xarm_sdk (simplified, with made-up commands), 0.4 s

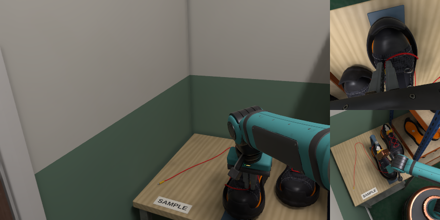R 453 337 94, 28 6 -96, -20 98 0, 5. Camera -238 77 615, 73 58 -36, 61 -79 -7
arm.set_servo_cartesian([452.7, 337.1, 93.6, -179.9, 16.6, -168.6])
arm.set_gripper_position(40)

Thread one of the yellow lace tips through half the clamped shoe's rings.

arm.set_servo_cartesian([460.9, 338.2, 95.2, -180.2, 19.1, -167.2])
arm.set_gripper_position(0)
